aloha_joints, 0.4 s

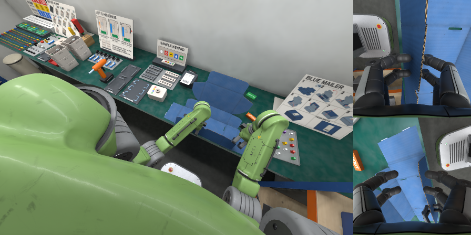R joints -2 -34 71 81 124 143 -37, 437 -186 134, 14 0 -99, -94 30 -13, 50, tips 18 -34 135, 18 32 131, -18 31 130, -18 -32 132. L joints -24 -19 42 86 46 -132 -109, 420 57 39, 9 0 -100, 100 -1 9, 0, tips 18 7 130, 18 -10 127, -18 -10 127, -18 7 131. Torso joints 736. Base. Camera 87 28 764, 42 22 -88, 46 -89 0
[-0.417, -0.324, 0.733, 1.499, 0.800, -2.298, -1.905, 0.00, 0.018, 0.007, 0.130, 0.018, -0.010, 0.127, -0.018, -0.010, 0.127, -0.018, 0.007, 0.131, -0.037, -0.590, 1.240, 1.413, 2.160, 2.492, -0.638, 0.39, 0.018, -0.034, 0.135, 0.018, 0.032, 0.131, -0.018, 0.031, 0.130, -0.018, -0.032, 0.132, 0.736, 0.000, 0.000, 0.000]

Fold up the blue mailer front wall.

[-0.416, -0.321, 0.715, 1.503, 0.777, -2.272, -1.922, 0.00, 0.018, -0.009, 0.117, 0.018, 0.011, 0.114, -0.018, 0.014, 0.113, -0.018, -0.020, 0.108, -0.002, -0.707, 1.225, 1.488, 2.244, 2.383, -0.886, 0.38, 0.018, -0.032, 0.132, 0.018, 0.032, 0.130, -0.018, 0.032, 0.130, -0.018, -0.032, 0.130, 0.736, 0.000, 0.000, 0.000]
